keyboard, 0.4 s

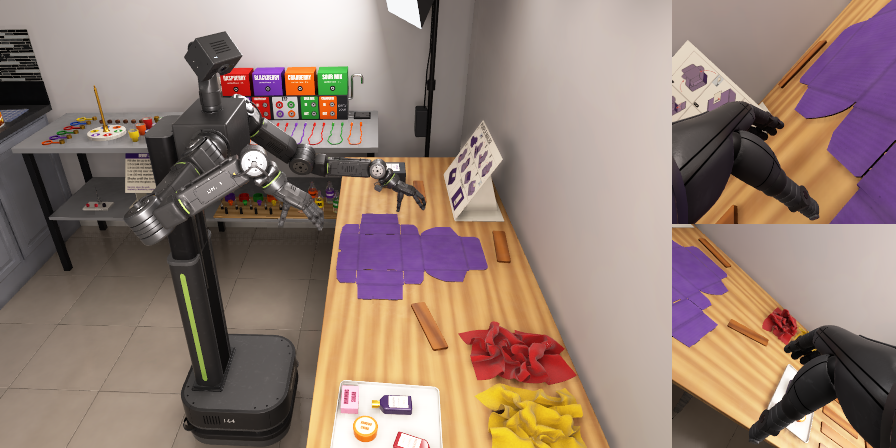R -108 657 1126, 0 100 1, 100 0 -8, 81, tips 13 -10 103, 18 89 104, 3 90 105, -11 90 102, -24 88 86. L 261 981 1769, 22 97 -6, -94 22 27, 81, tips 13 10 103, 18 -89 104, 3 -90 105, -11 -90 102, -24 -88 86. Base. Camera 1037, -2 51 86, 100 3 0

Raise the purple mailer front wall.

R> d9 f33 s47 i6 e8 l3
